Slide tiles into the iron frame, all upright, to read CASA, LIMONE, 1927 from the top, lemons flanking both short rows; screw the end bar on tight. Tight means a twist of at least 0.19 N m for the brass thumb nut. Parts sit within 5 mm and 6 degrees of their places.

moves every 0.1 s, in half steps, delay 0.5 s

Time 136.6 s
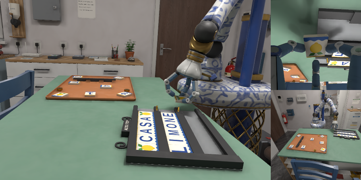C514 R543555433471596501452486413043t500467634i527517634m478513631e604445481

R500504502488498494500
R500510504480496490500
R498516504482496490500
R498522502486496494500t500503499i496493496
R498524500492498498500
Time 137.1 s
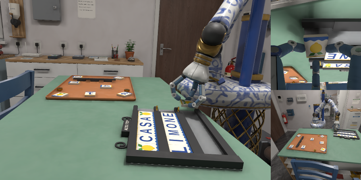C514 R546556427471596501449485415043t500467634i527517634m478513631e606448477

R500522502
R502518500
R500510500t500503499i496495498
Rt500501500i499498500
R500498500t500499501i501500501
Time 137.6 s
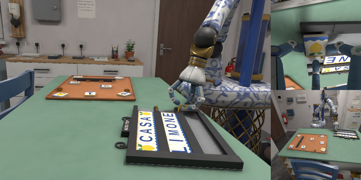C514 R545561427477597488451477416043t500467634i527516634m478513631e600445481

R502494500498500500500i501500502m499501500
R502490500496500500500t500498503i502501503m498501500
R502488502494502498500t500497504i502501504m497502500
R502490502494502498500t500495506i505503507m493504506
R500492502492502498500t500496505i504502504m490505509
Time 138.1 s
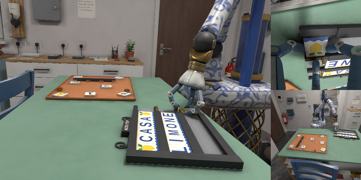C514 R545564427477597487451477416044t500467634i527516634m478513631e598446479

R500492498492502500500t500498503m491505509
R498494482
R499498458t500499500
R499500434t500501499
R497498422t500502497
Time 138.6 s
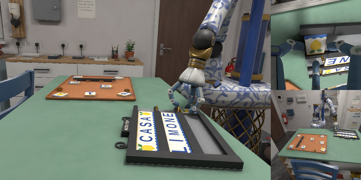C514 R546561428478596483449474418054t500462639i532519640m474515634e598444482

R499498428t500503497e507536462
R499498444498500500500t500500499e507530470
R501498468
Rt500499501
R500500500t500499501
